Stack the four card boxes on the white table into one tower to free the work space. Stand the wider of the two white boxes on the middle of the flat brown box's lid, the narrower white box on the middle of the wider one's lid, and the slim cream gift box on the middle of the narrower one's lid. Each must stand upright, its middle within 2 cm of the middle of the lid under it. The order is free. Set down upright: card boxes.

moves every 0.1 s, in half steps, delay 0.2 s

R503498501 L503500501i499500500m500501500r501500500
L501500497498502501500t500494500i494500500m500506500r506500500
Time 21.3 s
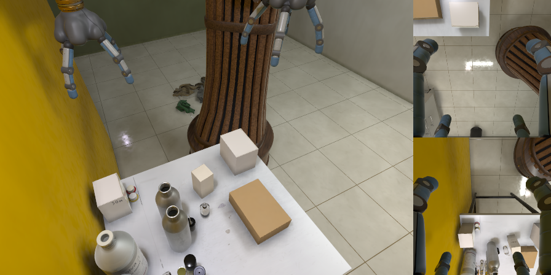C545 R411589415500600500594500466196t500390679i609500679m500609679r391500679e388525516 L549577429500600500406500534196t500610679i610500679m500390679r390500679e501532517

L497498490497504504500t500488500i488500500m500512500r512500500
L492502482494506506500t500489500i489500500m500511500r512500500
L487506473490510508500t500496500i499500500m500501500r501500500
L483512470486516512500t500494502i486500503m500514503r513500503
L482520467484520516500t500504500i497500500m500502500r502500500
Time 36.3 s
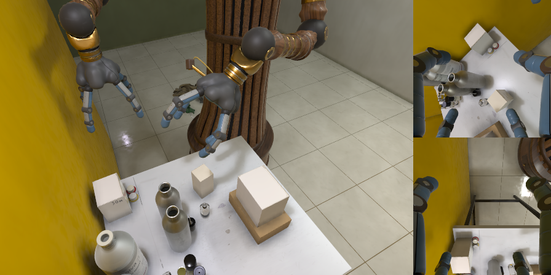C545 R411622415500600500594500466196t500390679i609500679m500609679r391500679e388557516 L476613372437570467454501589152t500585679i585500679m500414679r415500679e589587470

L403524483501500502500
L407530476
L412536473e445458434
L419544470e441458439
L426552466
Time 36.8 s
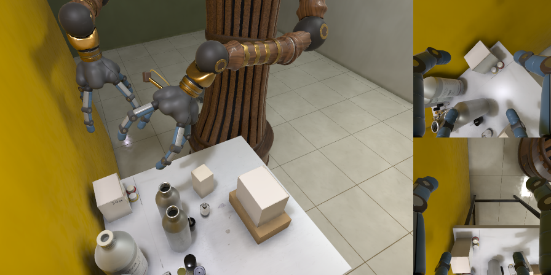C545 R411622415500600500594500466196t500390679i609500679m500609679r391500679e388557516 L448620366438571468454499589152t500586679i585500679m500414679r415500679e577577450

L437556469498500501500
L453554473
L469550481
L483544486
L495534491
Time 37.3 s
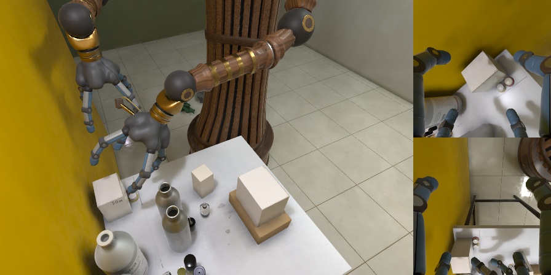C545 R411622415500600500594500466196t500390679i609500679m500609679r391500679e388557517 L430636358437571468454500589152t500586679i585500679m500414679r415500679e560569441

L502524495
L503514498
hold
hold
hold
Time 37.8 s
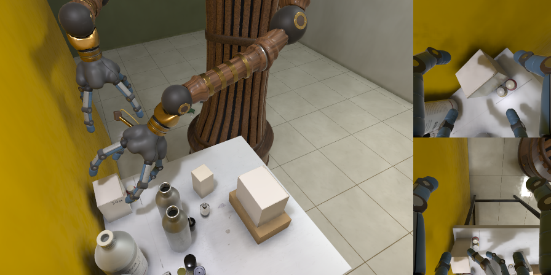C545 R411622415500600500594500466196t500390679i609500679m500609679r391500679e388557517 L430642357437571467454500589152t500586679i585500679m500414679r415500679e556568441

hold
hold
L505498502
hold
hold
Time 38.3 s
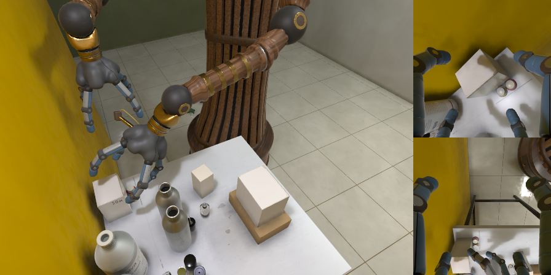C545 R411622415500600500594500466196t500390679i609500679m500609679r391500679e388557517 L430642357437571467454500589152t500586679i585500679m500414679r415500679e557568441

hold
L501502497t500493500i494500500m500505500r506500500
L496510493t500487500i489500500m500511500r512500500
L487522489500502500500i488500500m500512500r513500500
L479528487i488500500m500512500r513500500
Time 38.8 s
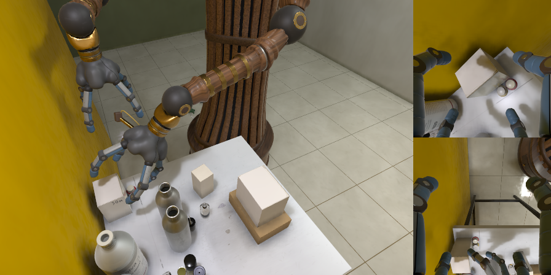C545 R411622415500600500594500466196t500390679i609500679m500609679r391500679e388557517 L429644356437571468454500589135t500576679i577500679m500422679r423500679e555567440

L477528488t500497499i488500500m500512500r512500500
L479522491t500497499i488500500m500512500r512500500
L488512495t500493500i488500500m500512500r512500500
L495506498t500489500i488500500m500512500r512500500
Lt500488500i488500500m500512500r512500500
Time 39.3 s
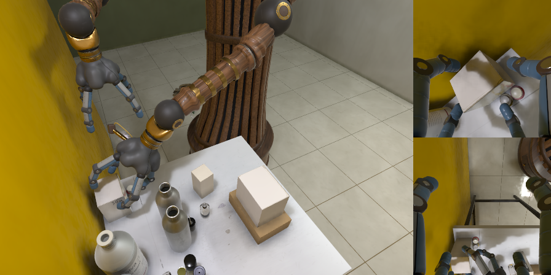C545 R411622414500600500594500466196t500390679i609500679m500609679r391500679e388557516 L423650353437571468455500589112t500569679i561500679m500438679r439500679e542560438

Lt500488500i488500500m500512500r512500500
Lt500488500i488500500m500499500r512500500
Lt500501500i488500500r512500500
Li488500500r512500500
Li488500500r512500500
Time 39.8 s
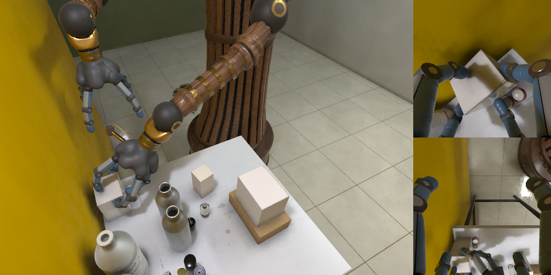C545 R411622415500600500594500466196t500390679i609500679m500609679r391500679e388557517 L423651352437571468455500589092t500555679i543500679m500444680r457500679e540559438

Lt500499499i498500499m500502499r501500499
Lt500492499i492500496m500510498r507500496
hold
hold
Li492500497m500509498r506500498
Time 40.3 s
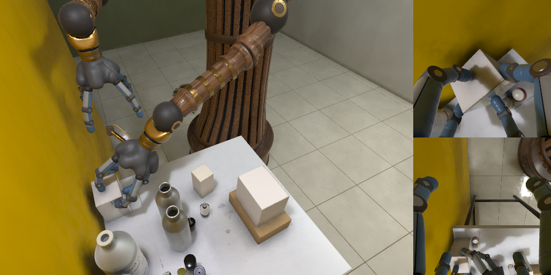C545 R411622415500600500594500466196t500390679i609500679m500609679r391500679e388557517 L423651352437571468455500589090t500555678i538500679m500446679r463500678e540559438

Lt500494499i491500497m500510498r506500498
Lt500493498m500511497r507500497
L505490504i490500496m500512497r508500497
L506478506t500492498i489500496m500513497r509500497e513498490
L512458509t500491498i489500496m500515496r510500497e535506489
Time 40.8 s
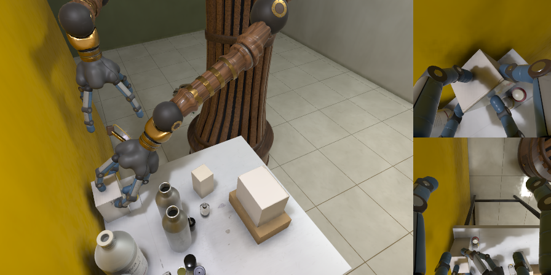C545 R411622415500600500594500466196t500390679i609500679m500609679r391500679e388557516 L423650352437571468455500589089t500554679i537500678m500446679r464500677e541559438

L524442514t500490497i489500496m500516495r511499496
L539434524t500489497i488500495m500517495r513499495
L549430530501502502500
L559430531t500487496i486500494m500519494r515499494
L569432533i485500494m500520493r516499493e577532523
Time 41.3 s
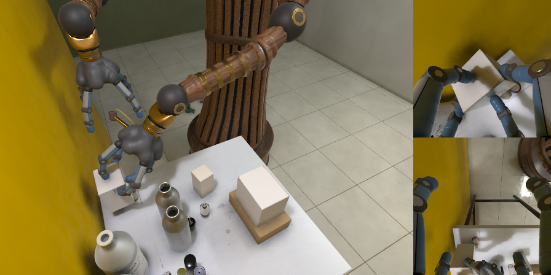C545 R411622415500600500594500466196t500390679i609500679m500609679r391500679e388557517 L432634358437571468455500589088t500554679i535500677m500447679r465500677e559567439

L578438532e576532529
L585442529e569530533
L587446525e563528536
L591450520e557524537
L594456516e554520539
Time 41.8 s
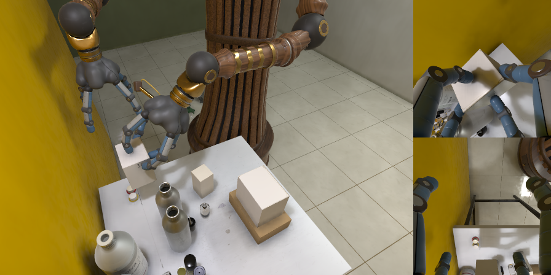C545 R411622415500600500594500466196t500390679i609500679m500609679r391500679e388557517 L454618365437571468455500589087t500554678i535500677m500447679r465500677e580577450

L596458513e548518537
L598462507e545514535
L599466502e542510530
L602468494t500486496m499521494e540506523
L601472488e538504518
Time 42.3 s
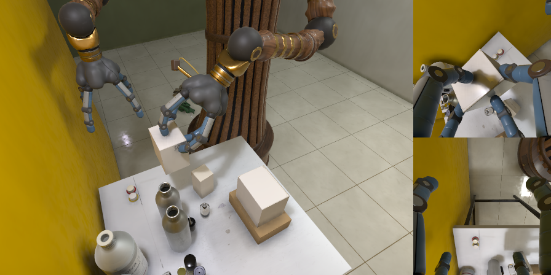C545 R411622415500600500594500466196t500390679i609500679m500609679r391500679e388557517 L481607367437570468455500589087t500554678i535500677m500447679r465500677e593583463

L601476480e536498512
L601482476e537494505
L601484471i487500495m499521492r515500494e539490496
L600488465e540486489
L596492458500502500500e540480482
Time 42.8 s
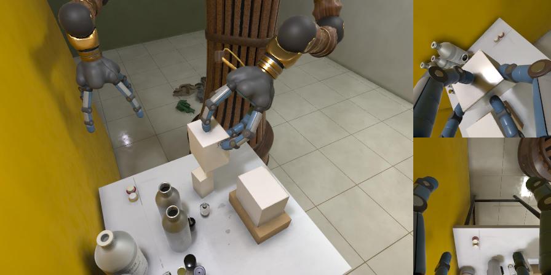C545 R411622415500600500594500466196t500390679i609500679m500609679r391500679e388557516 L508602361437570468455500589087t500554679i534500677m500447679r466500677e603584468

L591496454t500486495i488499496r514500495
L580502455
L566504459
L550506466
L537506472
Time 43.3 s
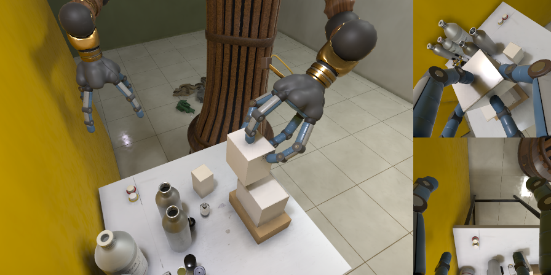C545 R411622414500600500594500466196t500390679i609500679m500609679r391500679e388557516 L528603350436570469456500590087t500554678i534500677m499447679r466500677e612580465

L524510482e514486483
L515508490i489499496m499522492
L510504497
hold
hold
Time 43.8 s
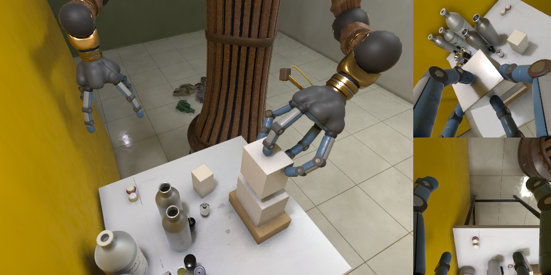C545 R411622414500600500594500466196t500390679i609500679m500609679r391500679e388557516 L534605344436571469456500590087t500554678i534500677m499447679r466500677e615577462

L499498503
Lt500485495i490499497r513500495
hold
L499498503
L497498504
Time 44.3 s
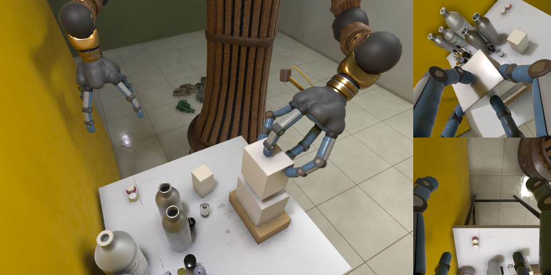C545 R411622414500600500594500466196t500390679i609500679m500609679r391500679e388557516 L534605344436571469456500590087t500554678i534500677m499447679r466500677e615577462

hold
L499496503
hold
hold
L505504504
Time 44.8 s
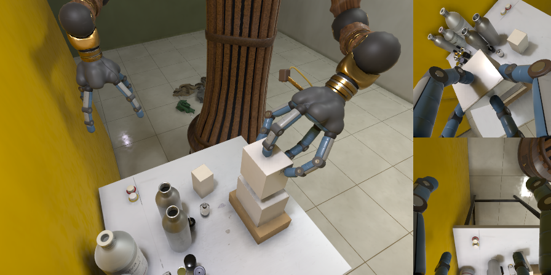C545 R411622414500600500594500466196t500390679i609500679m500609679r391500679e388557516 L534605344436571469456500590087t500554678i534500677m499447679r466500677e615577462

L507510505
L506518503500502500500
L505522502
L504520503
L502516503
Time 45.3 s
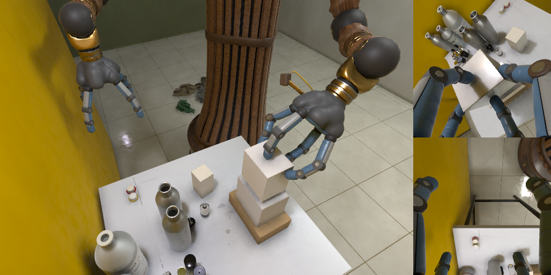C545 R411622414500600500594500466196t500390679i609500679m500609679r391500679e388557516 L535610345436571469456500590087t500554678i534500677m499447679r466500677e614578463

L502510503
L501504502m499523491r512500496
hold
L499502503
hold
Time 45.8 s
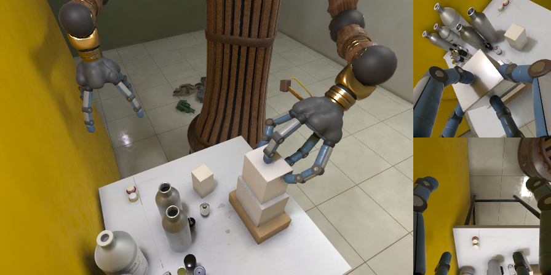C545 R411622415500600500594500466196t500390679i609500679m500609679r391500679e388557516 L535612345436570469456500590087t500554678i534500677m500447679r466500677e614579464

hold
Lt500489496i492499498m499517494r509500497
L499500503t500496499i497500499m500506498r503500499
Lt500501500i501500500m500499500r499500500
Lt500501500m500499500
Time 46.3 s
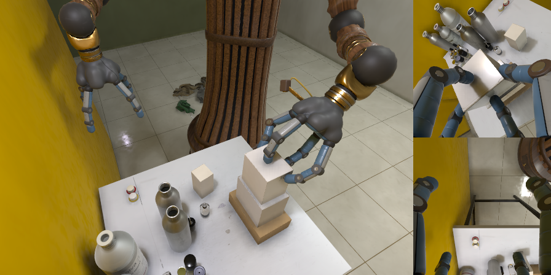C545 R411622415500600500594500466196t500390679i609500679m500609679r391500679e388557516 L535612345436570469456500590088t500554678i534500677m500447679r466500677e613579465

Lt500501500i503500500m500499500r497500500
Lt500502500i503500500m500498500r497500500
Lt500505500i509500501m500495500r492500501
L502494503t500512500i520500502m500489500r480500502
L508486507t500515500i528500502m500485500r472500502
